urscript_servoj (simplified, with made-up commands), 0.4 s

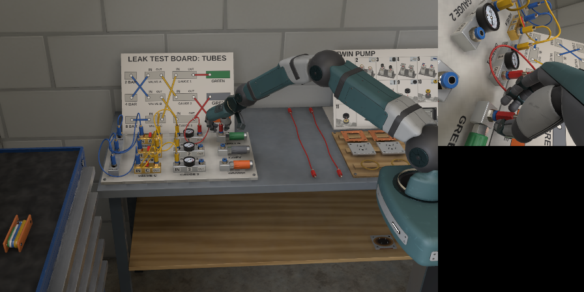R joints 53 67 61 6 -45, 515 -626 869, -17 -48 -86, 95 -32 -1, 22, tips 15 28 124, 24 65 126, 6 66 126. Torso joints 661. Base. Camera 632 1034 1797, -6 -85 -52, -100 7 0
servoj([0.9253, 1.1627, 1.0670, 0.1068, -0.7891])
rq_move(196)
set_thumb([0.015, 0.028, 0.124])
set_index([0.024, 0.065, 0.126])
set_middle([0.006, 0.066, 0.126])
set_torso([0.661])
set_base([0.000, 0.000, 0.0000])

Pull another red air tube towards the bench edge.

servoj([0.9080, 1.0554, 1.1612, 0.1129, -0.7890])
rq_move(187)
set_thumb([0.015, 0.027, 0.124])
set_index([0.024, 0.067, 0.126])
set_middle([0.006, 0.067, 0.126])
